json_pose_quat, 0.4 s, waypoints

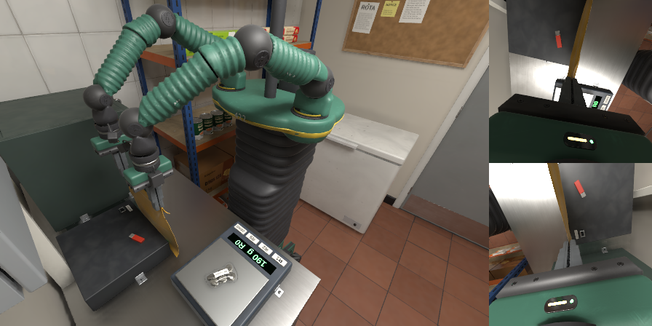R 594 -193 257, 0 1 -100, 100 -1 0, 2. L 596 29 256, 0 0 -100, -100 1 0, 2. Base. Camera 779 517 742, -62 -53 -58, -67 74 4
{"right": {"position": [0.594, -0.193, 0.257], "rotation": [0.002, -0.710, -0.705, -0.002], "gripper": 0.002}, "left": {"position": [0.596, 0.029, 0.256], "rotation": [0.000, 0.703, -0.711, 0.003], "gripper": 0.002}, "base": [0.000, 0.000, 0.000]}

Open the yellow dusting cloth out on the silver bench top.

{"right": {"position": [0.597, -0.195, 0.264], "rotation": [0.001, -0.710, -0.704, 0.000], "gripper": 0.001}, "left": {"position": [0.598, 0.031, 0.262], "rotation": [-0.001, 0.704, -0.710, 0.001], "gripper": 0.000}}
